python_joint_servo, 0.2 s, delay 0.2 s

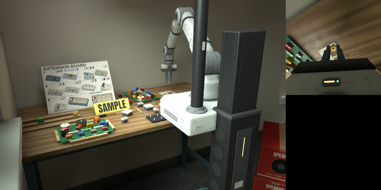R joints 12 52 83 0 45 5, 674 -128 85, 0 0 -100, -29 -96 0, 20. Torso joints 572. Base. Camera -860 716 544, 88 -36 -31, -39 -92 -2
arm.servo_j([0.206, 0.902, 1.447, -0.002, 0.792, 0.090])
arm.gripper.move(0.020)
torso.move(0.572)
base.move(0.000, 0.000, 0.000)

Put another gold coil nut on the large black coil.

arm.servo_j([0.050, 0.766, 1.743, 0.006, 0.645, -0.097])
arm.gripper.move(0.000)
